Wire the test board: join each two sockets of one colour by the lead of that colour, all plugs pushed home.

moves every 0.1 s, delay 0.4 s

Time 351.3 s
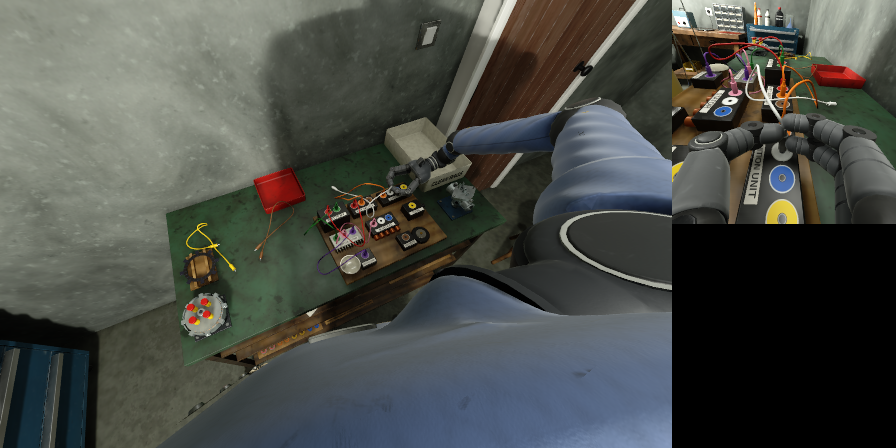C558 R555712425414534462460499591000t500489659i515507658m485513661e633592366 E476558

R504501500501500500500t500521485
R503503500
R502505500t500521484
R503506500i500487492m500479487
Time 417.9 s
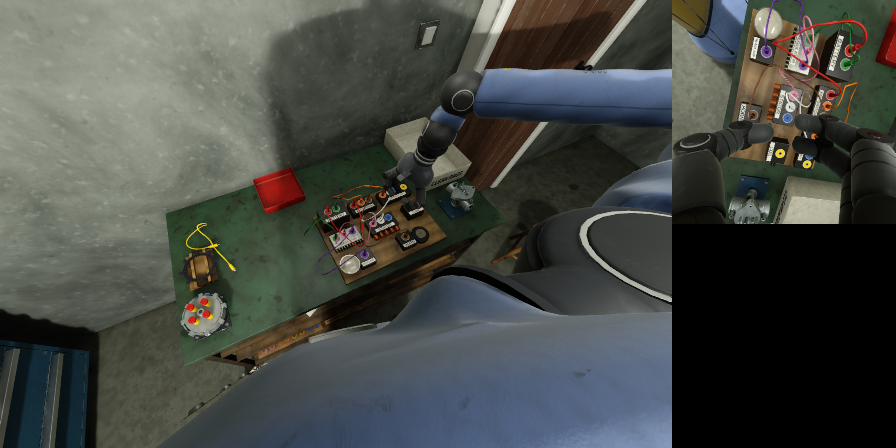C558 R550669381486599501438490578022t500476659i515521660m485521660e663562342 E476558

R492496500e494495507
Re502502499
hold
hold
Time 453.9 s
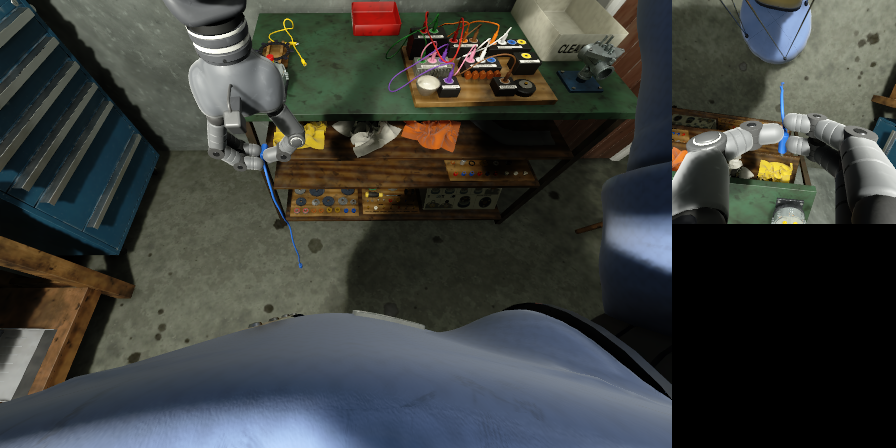C562 R470587326500600500400500490000t500488659i515508660m485513661e571488364 E500562

R499479499e502481500
R499479499e502481500
R499480498e502483501
R499480498e502483501
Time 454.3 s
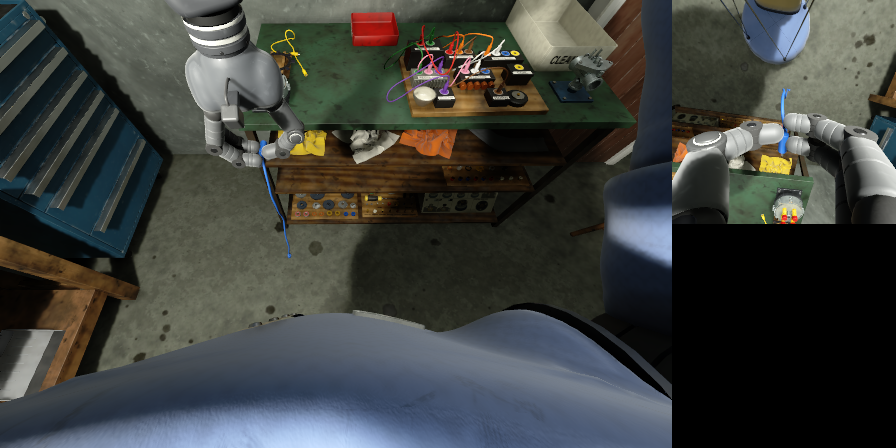C562 R470585326500600501400500490000t500488659i515509660m485513661e571487363 E500562

R499480499e502482501
R499479499e502481501
R499477499e502480501
R499477499e502480500
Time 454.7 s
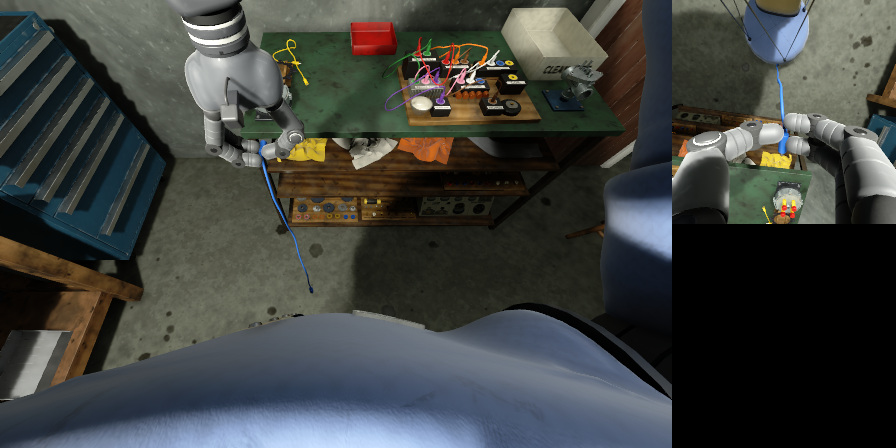C562 R470585326500600500400500490000t500488659i515509660m485513661e571485363 E500562

R499478498e502481500
R499479498e502482501
R499478499e502481501
R498479499e502480501
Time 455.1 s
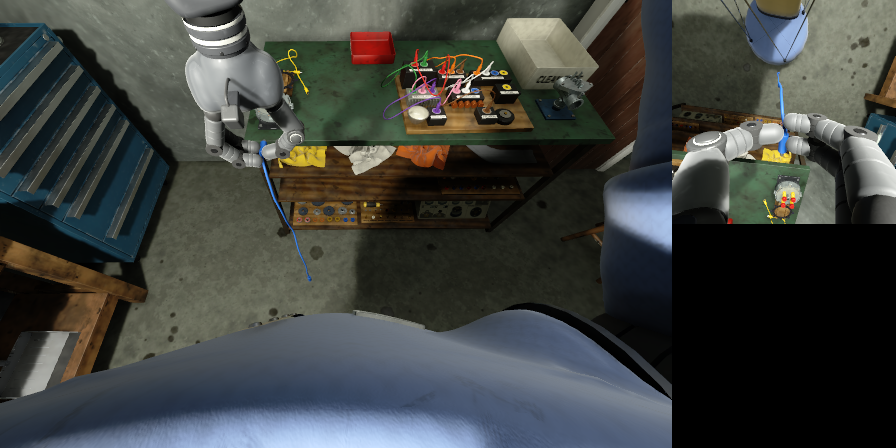C562 R470585326500600500400500490000t500488659i515509660m485513661e571487363 E500562

R498478499e502480500
R499478499e502481500
R499479498e502482501
R499478498e502481501
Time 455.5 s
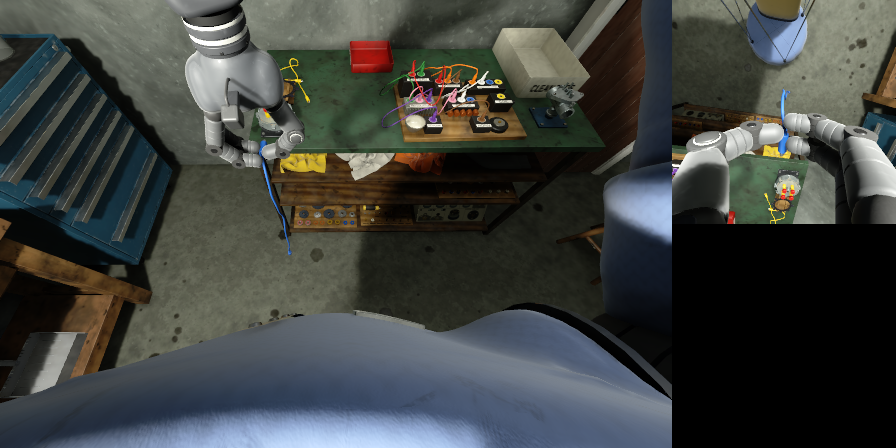C562 R470585326500600500400500490000t500488659i515509660m485513661e571486363 E500562

R499477499e503480500
R499479499e503481500
R499480499e502483501
R499479499e502482501
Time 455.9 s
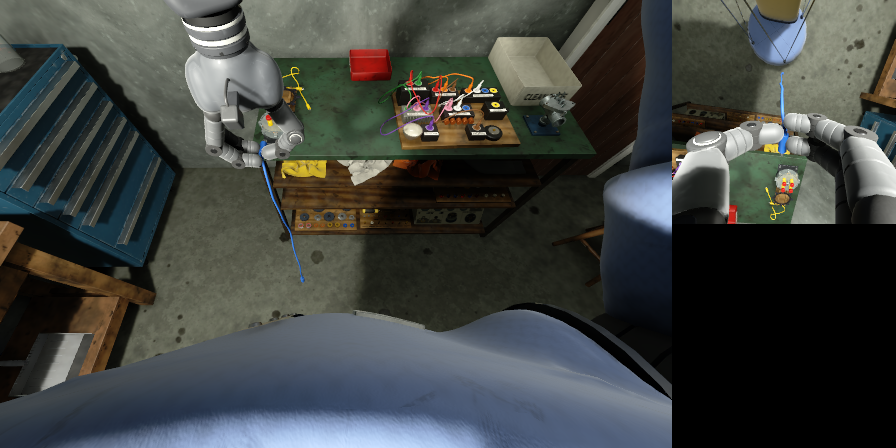C562 R470585326500600500400500490000t500488659i515509660m485513661e571487363 E500562

R498478499e502481501
R498479498e502481501
R499477498e502480500
R499476499e503480500
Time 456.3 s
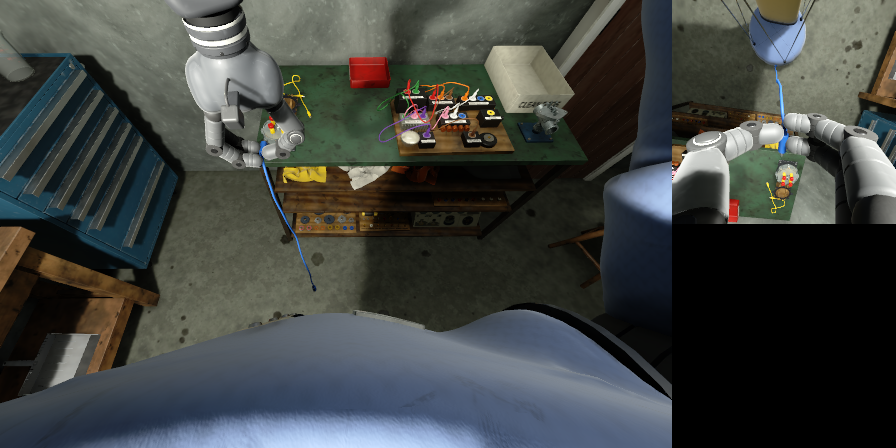C562 R470585326500600500400500490000t500488659i515509660m485513661e571486363 E500562

R499478499e503481501
R499479498e502481501
R499478498e502480500
R498478499e502481500
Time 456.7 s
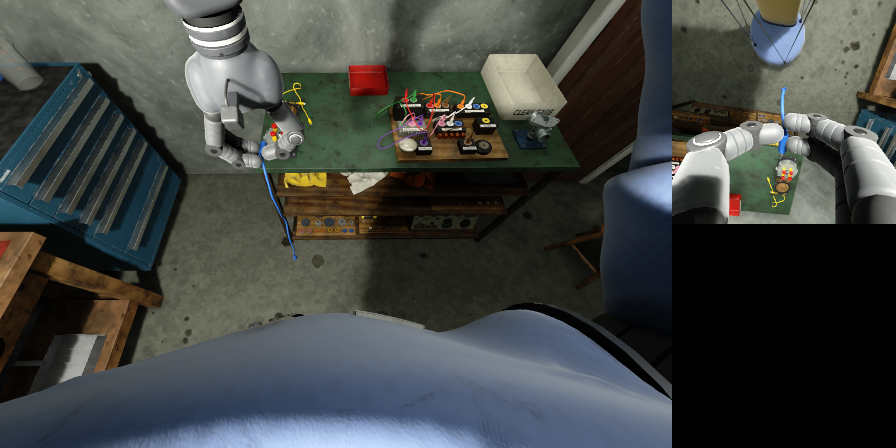C562 R470585326500600500400500490000t500488659i515509660m485513661e571486363 E500562

R498479499e502482501
R499479498e502482501
R499480498e502482501
R499482499e502483502
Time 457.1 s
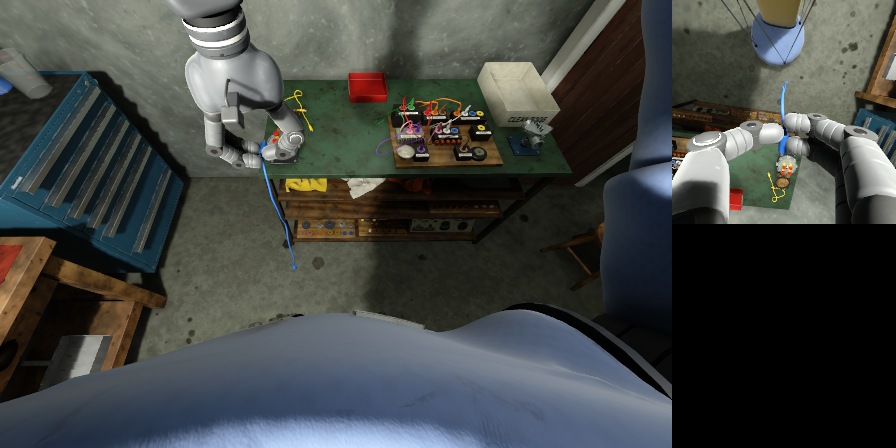C562 R470585326500600501400500490000t500488659i515509660m485513661e571485363 E500562

R498485499e502486502
R498488499e502490501
R498492499e503494501
R499494498
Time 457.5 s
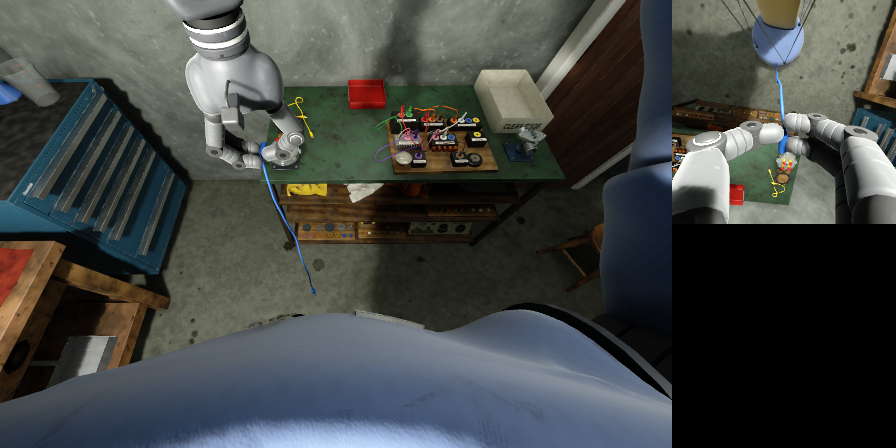C562 R470586326500600500400500490000t500488659i515509660m485513661e571487363 E500562

R499497498
hold
hold
hold
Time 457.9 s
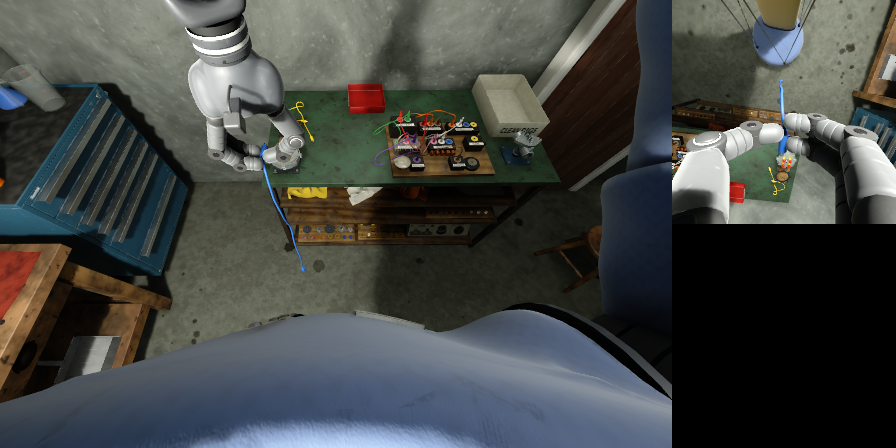C562 R470587326500600500400500490000t500488659i515509660m485513661e570487363 E500562

hold
hold
hold
hold
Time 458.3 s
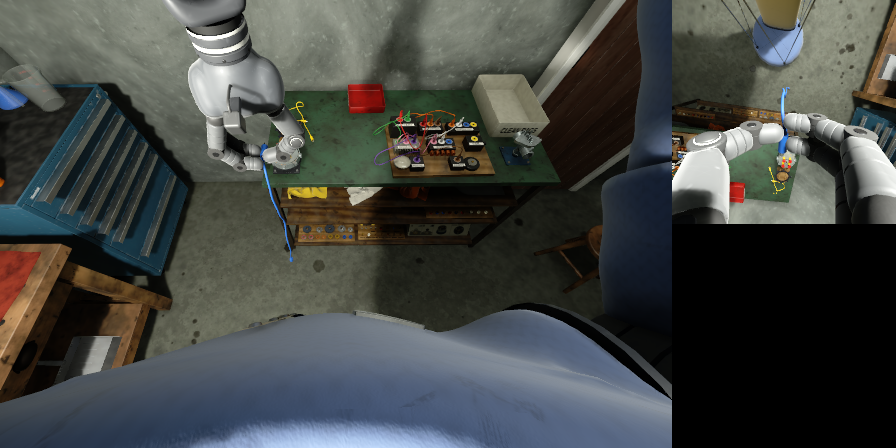C562 R470587326500600500400500490000t500488659i515509660m485513661e570486363 E500562

hold
hold
hold
hold
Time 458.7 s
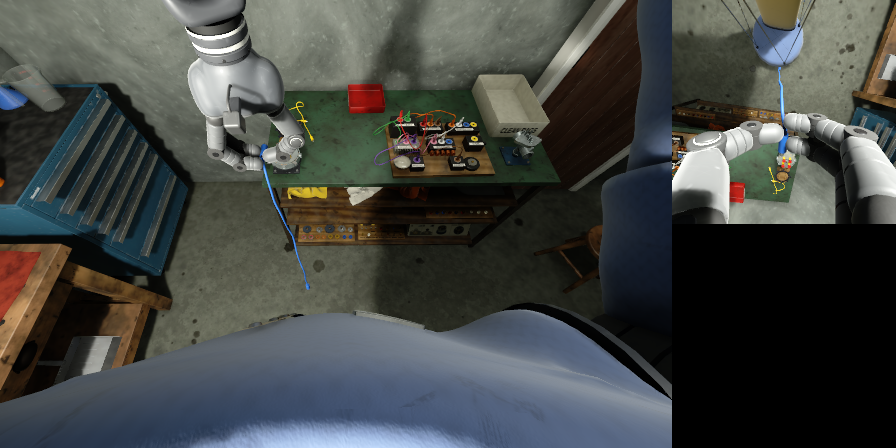C562 R470587326500600500400500490000t500488659i515509660m485513661e570486363 E500562

hold
B503499500
B507496500
B512493500
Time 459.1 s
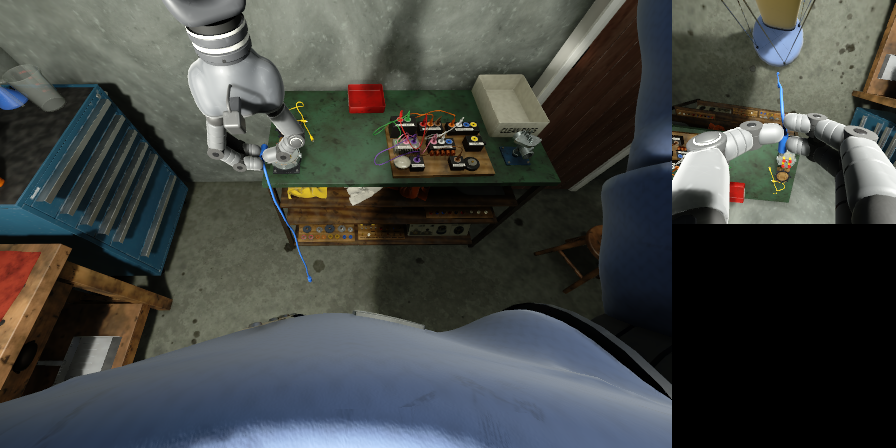C562 R470587326500600500400500490000t500488659i515509660m485513661e570486363 E500562

B517491500
B522489499
B527487499
B530485500
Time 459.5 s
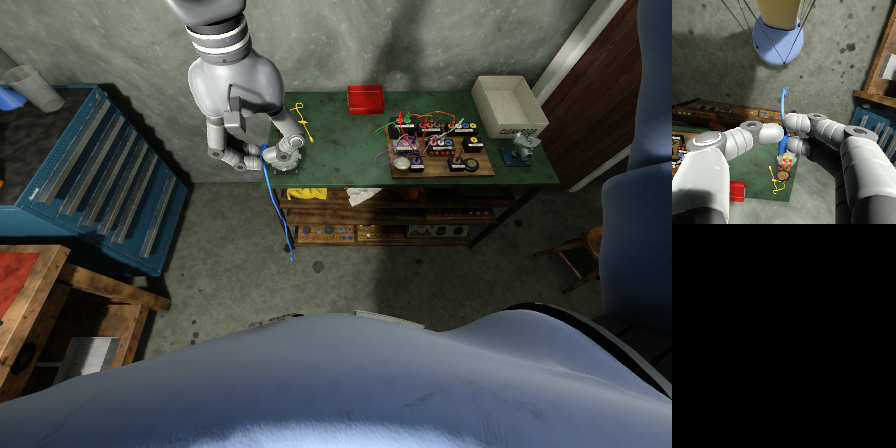C562 R470587326500600501400500490000t500488659i515509660m485513661e571487364 E500562

B534483500
B538481500
B541479500
B543478499
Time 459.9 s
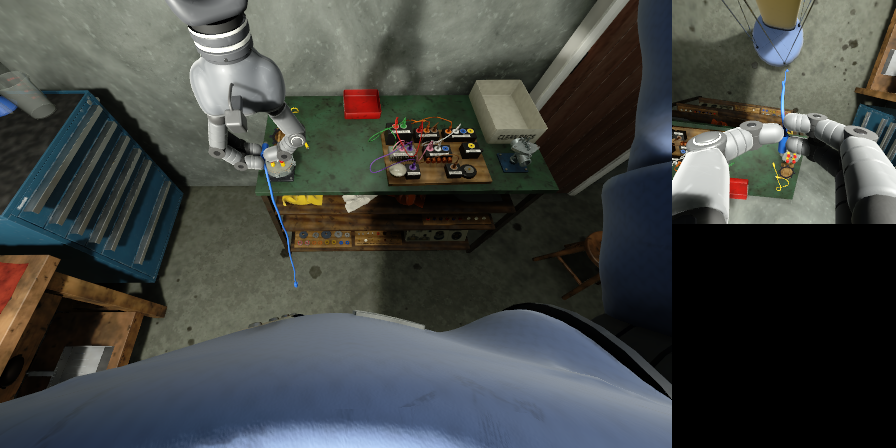C562 R470587327500600500400500490000t500488659i515509660m485513661e571487364 E500562

B546476499
B548476500
B549476500
B550474499
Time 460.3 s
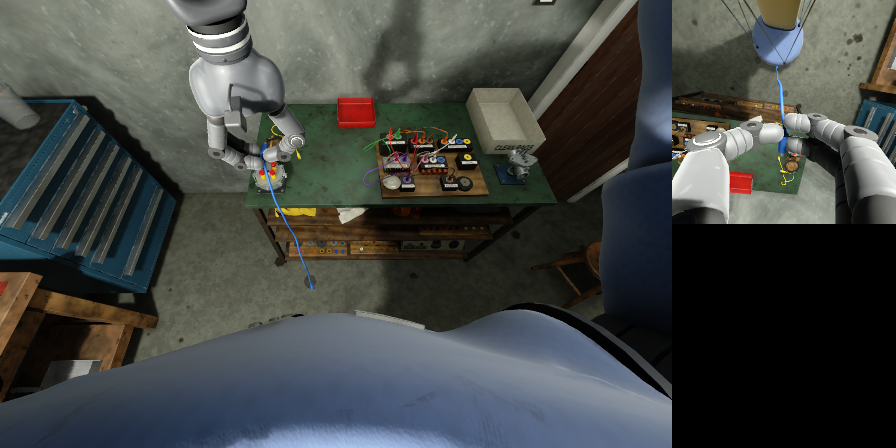C562 R470587326500600501400500490000t500488659i515509660m485513661e570487361 E500562

B549474499
B550475500
B549476500
B547476499
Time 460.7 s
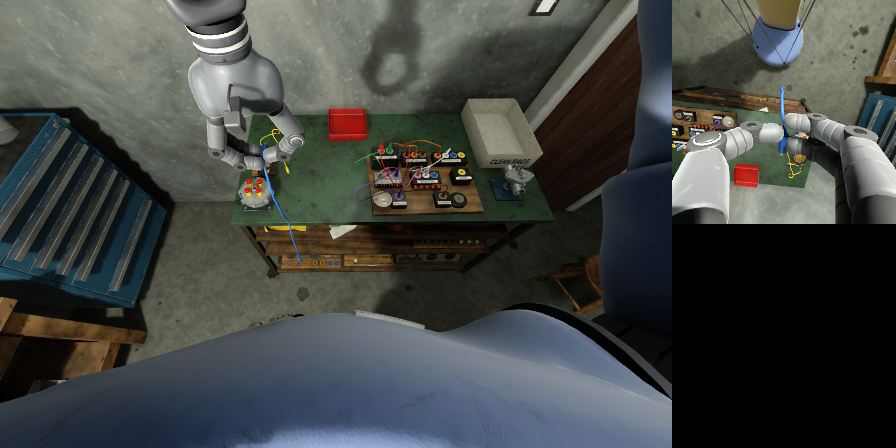C562 R470587326500600500400500490000t500488659i515509660m485513661e569487361 E500562

B545477499
B543478500
B541479500
B537481500
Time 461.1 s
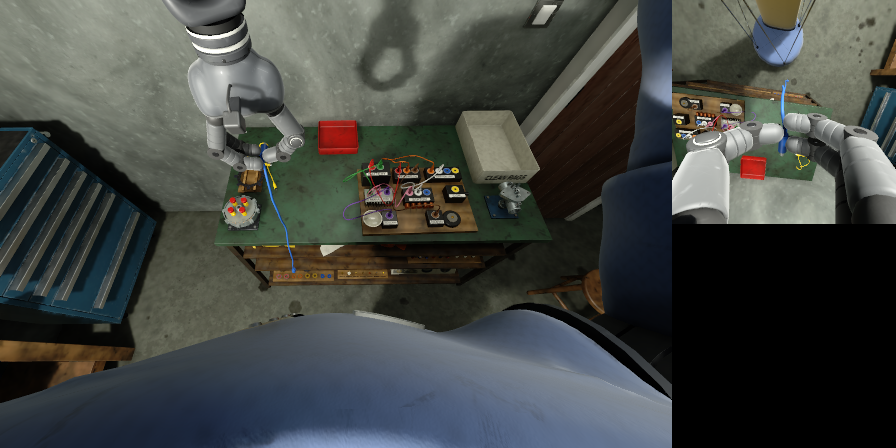C562 R470586326500600500400500490000t500488659i515509660m485513661e570486363 E500562

B534482500
B530485499
B527487499
B522489500
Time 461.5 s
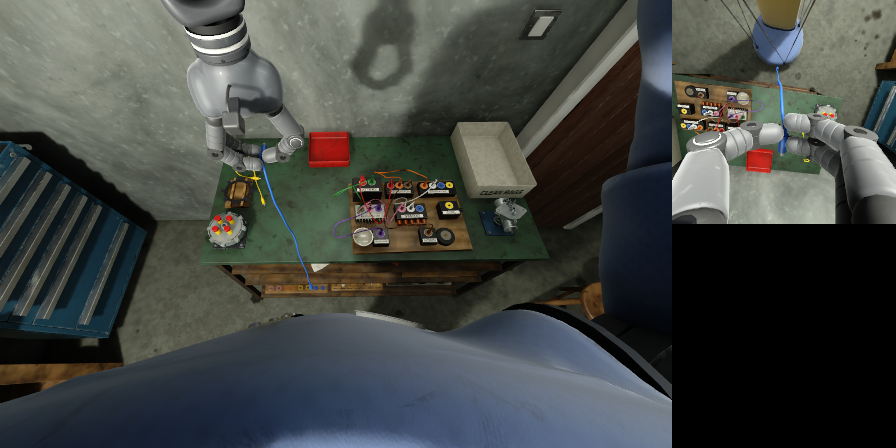C562 R470586326500600500400500490000t500488659i515509660m485513661e569486361 E500562

B517491500
B512494500
B507496500
hold
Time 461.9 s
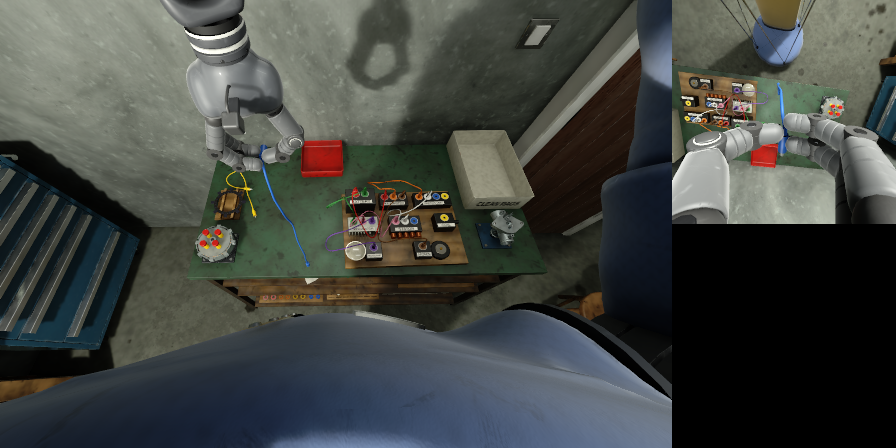C562 R470586325500600500400500490000t500488659i515509660m485513661e569486361 E500562

hold
hold
hold
hold
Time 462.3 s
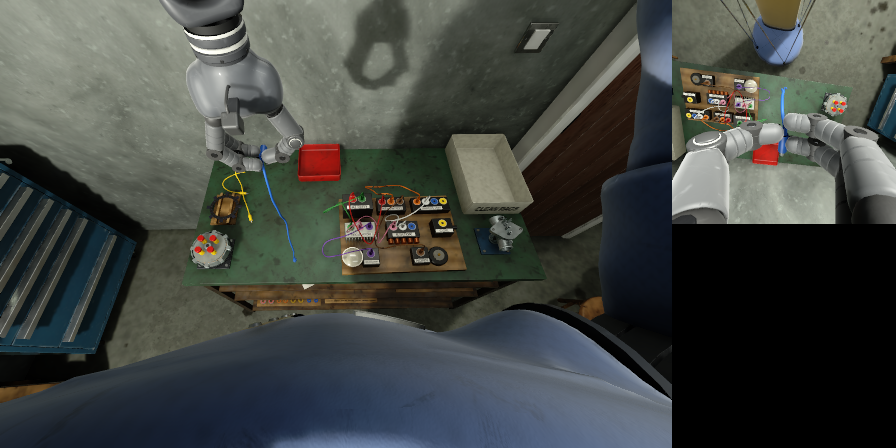C562 R470586325500600500400500490000t500488659i515509660m485513661e570486362 E500562

hold
hold
hold
hold
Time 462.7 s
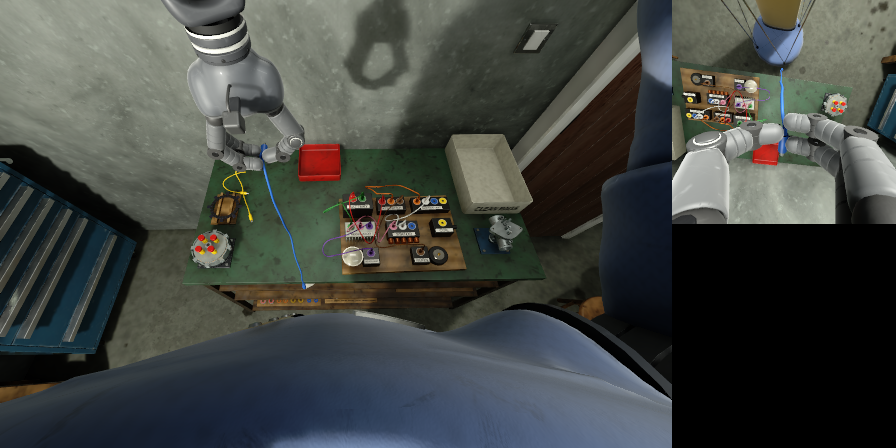C562 R470586326500600501400500490000t500488659i515509660m485513661e571486364 E500562

hold
hold
hold
hold
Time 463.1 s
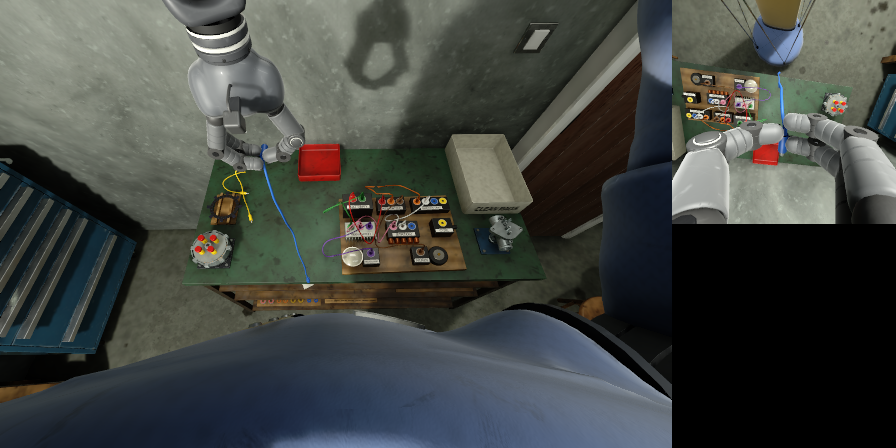C562 R470587326500600500400500490000t500488659i515509660m485513661e570486363 E500562

hold
hold
hold
hold
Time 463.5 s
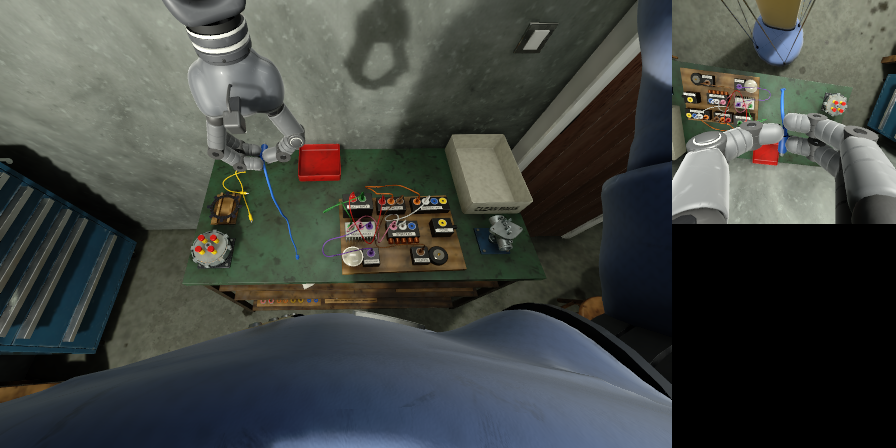C562 R470586326500600500400500490000t500488659i515509660m485513661e571486363 E500562

hold
hold
hold
hold
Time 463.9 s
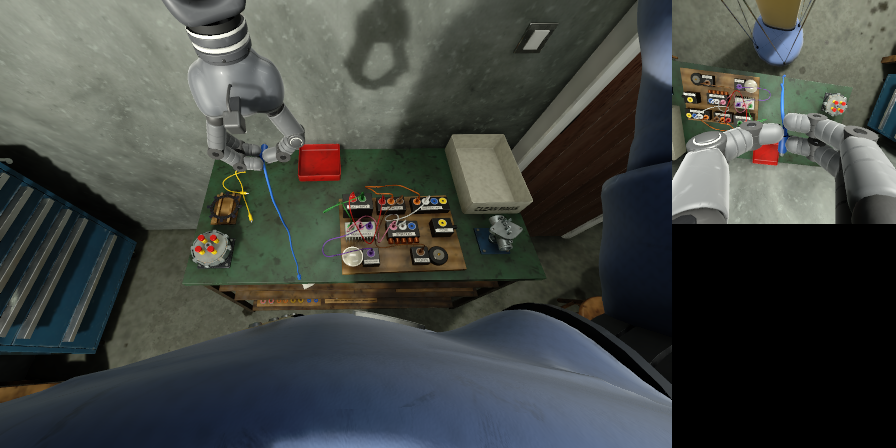C562 R470587326500600500400500490000t500488659i515509660m485513661e570486363 E500562

hold
hold
hold
hold
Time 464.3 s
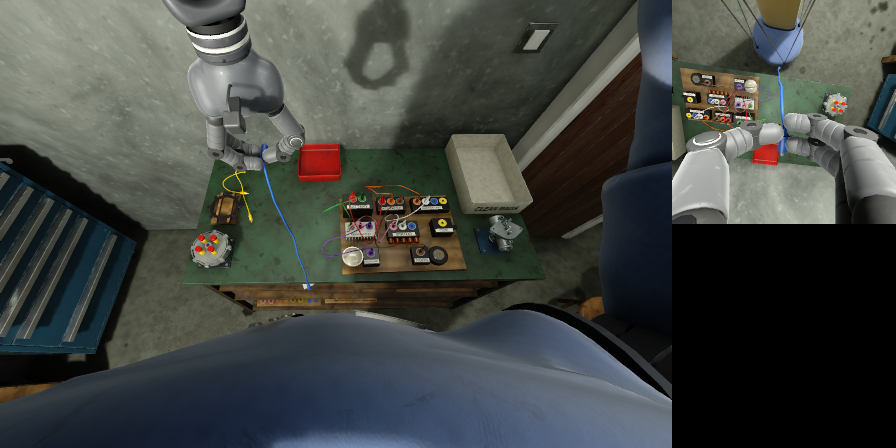C562 R470587326500600500400500490000t500488659i515509660m485513661e570486363 E500562

hold
hold
hold
hold
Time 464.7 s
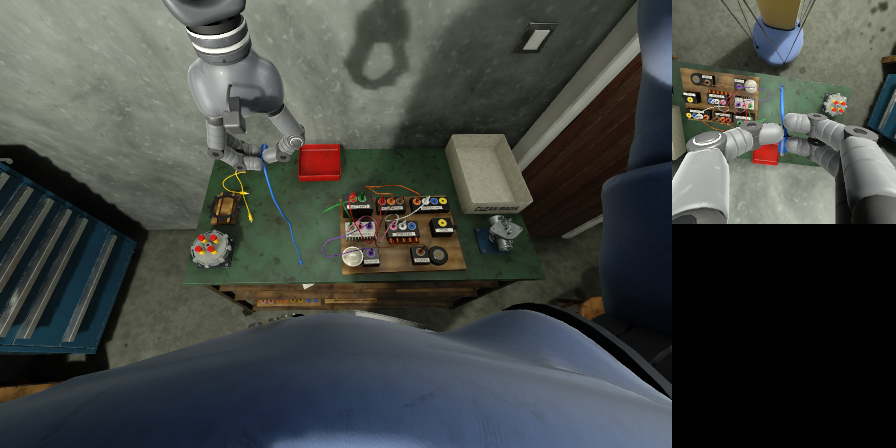C562 R470586326500600500400500490000t500488659i515509660m485513661e570486363 E500562

hold
hold
hold
hold
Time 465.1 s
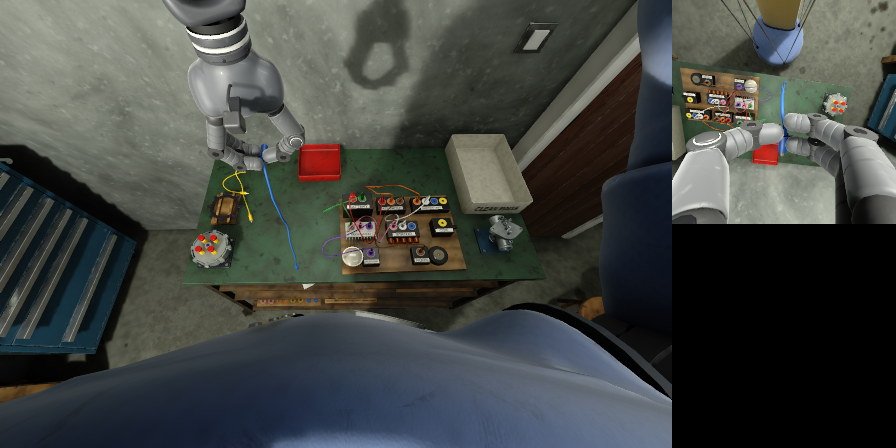C562 R470587326500600500400500490000t500488659i515509660m485513661e570486363 E500562

hold
hold
hold
hold
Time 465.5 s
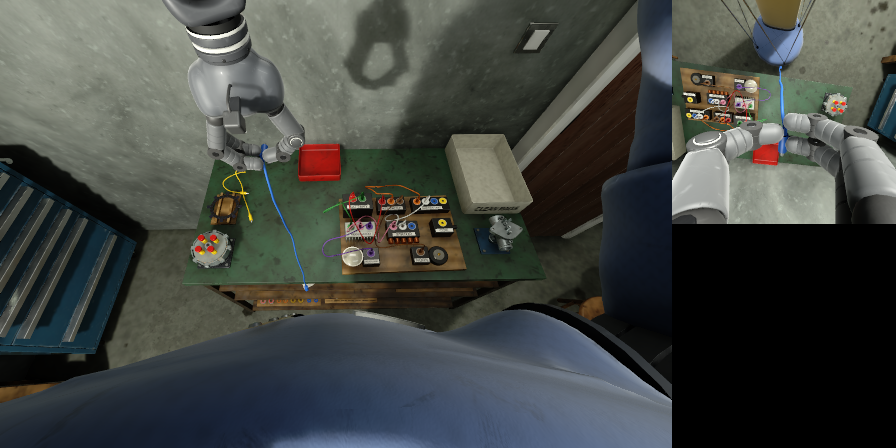C562 R470587326500600500400500490000t500488659i515509660m485513661e570486363 E500562

hold
hold
hold
hold
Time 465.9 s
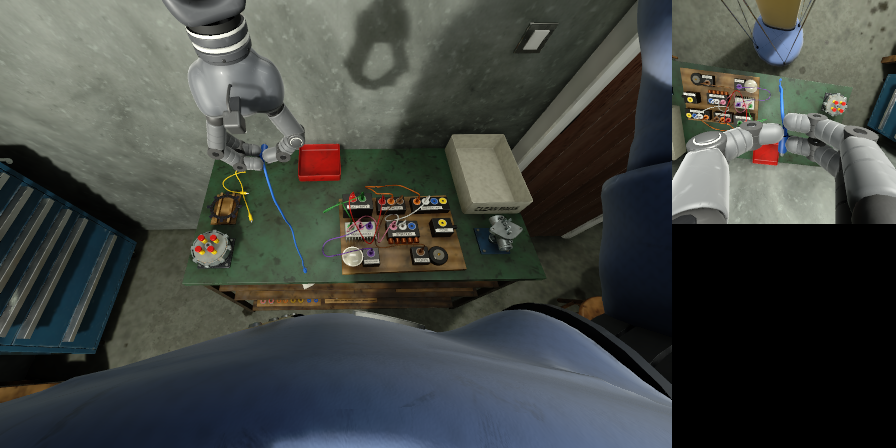C562 R470587326500600500400500490000t500488659i515509660m485513661e570486363 E500562

hold
hold
hold
hold
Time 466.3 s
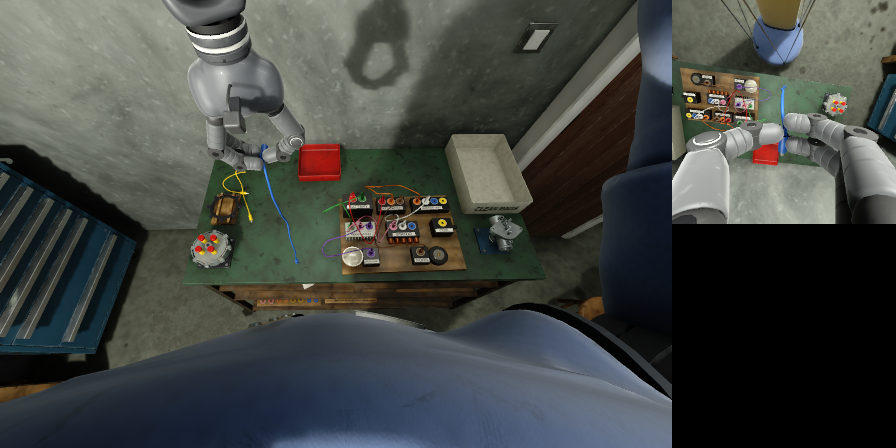C562 R470587326500600500400500490000t500488659i515509660m485513661e570486363 E500562

hold
hold
hold
hold
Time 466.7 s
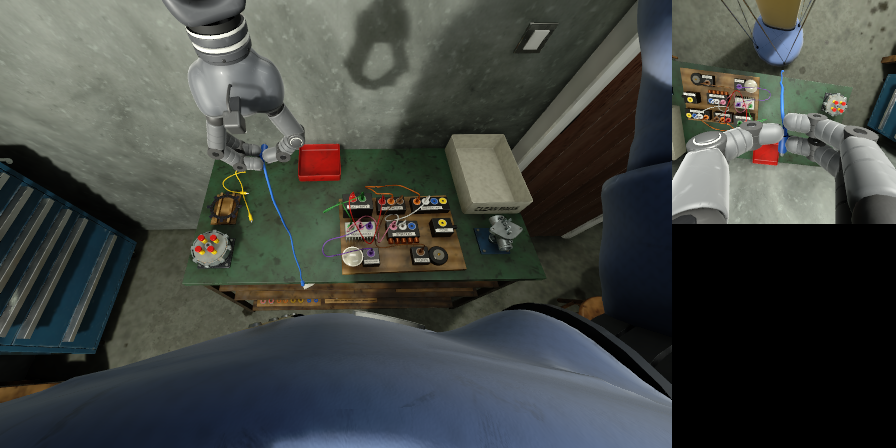C562 R470587326500600500400500490000t500488659i515509660m485513661e570486363 E500562

hold
hold
hold
hold
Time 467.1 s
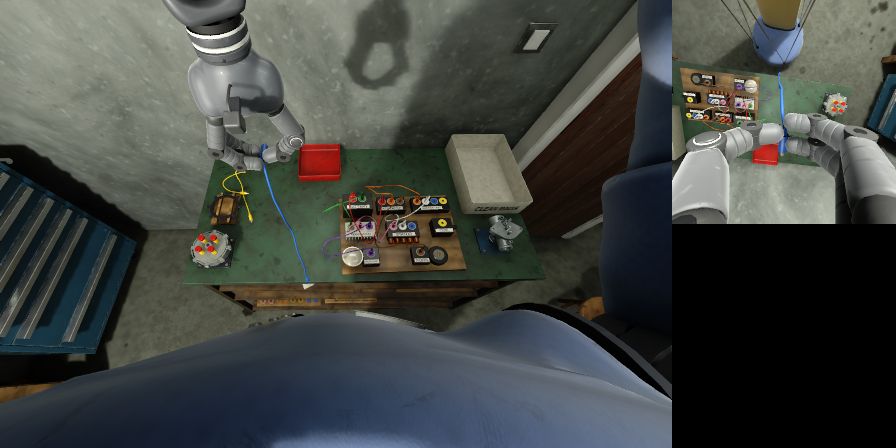C562 R470587326500600500400500490000t500488659i515509660m485513661e570486363 E500562

hold
hold
hold
hold
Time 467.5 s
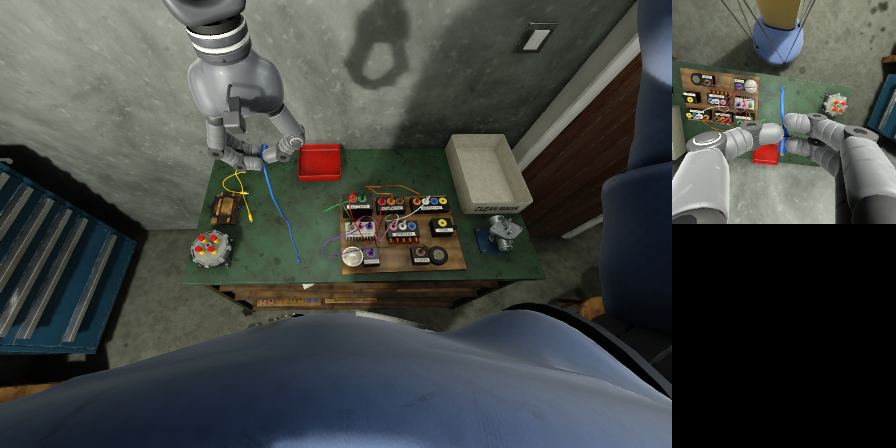C562 R470587326500600500400500490000t500488659i515509660m485513661e570486363 E500562

hold
hold
hold
hold
